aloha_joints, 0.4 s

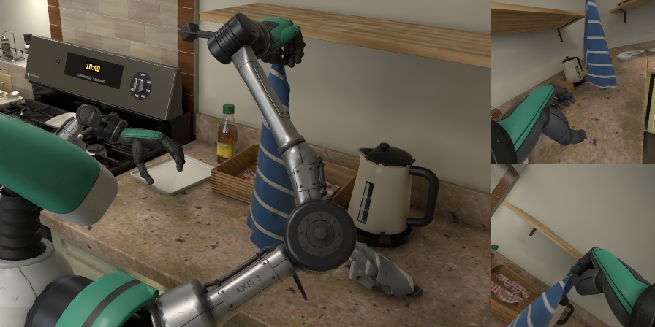R joints 132 39 -66 92 -122 80 -135, 571 -137 1399, 66 5 -75, 75 6 66, 0, tips 12 49 121, 18 55 126, 3 53 125, -12 48 122, -28 50 109. L joints 64 46 -23 100 96 -73 1, 543 134 1091, -2 -54 -84, -71 61 -37, 60, tips 15 -9 124, 21 -84 125, 4 -84 125, -13 -84 122, -27 -87 109. Torso joints 201. Base. Camera -308 -611 1638, 78 47 -42, 54 -84 4
[1.115, 0.799, -0.406, 1.752, 1.677, -1.268, 0.019, 0.62, 0.015, -0.009, 0.124, 0.021, -0.084, 0.125, 0.004, -0.084, 0.125, -0.013, -0.084, 0.122, -0.027, -0.087, 0.109, 2.305, 0.688, -1.150, 1.598, -2.126, 1.395, -2.349, 0.00, 0.012, 0.049, 0.121, 0.018, 0.055, 0.126, 0.003, 0.053, 0.125, -0.012, 0.048, 0.122, -0.028, 0.050, 0.109, 0.201, 0.000, 0.000, 0.000]

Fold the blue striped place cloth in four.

[1.114, 0.800, -0.406, 1.752, 1.677, -1.267, 0.019, 0.62, 0.015, -0.010, 0.124, 0.021, -0.084, 0.125, 0.004, -0.084, 0.125, -0.013, -0.084, 0.122, -0.027, -0.087, 0.109, 2.305, 0.688, -1.150, 1.598, -2.125, 1.395, -2.350, 0.00, 0.018, 0.069, 0.110, 0.020, 0.037, 0.118, 0.004, 0.045, 0.121, -0.012, 0.048, 0.122, -0.027, 0.050, 0.109, 0.201, 0.000, 0.000, 0.000]
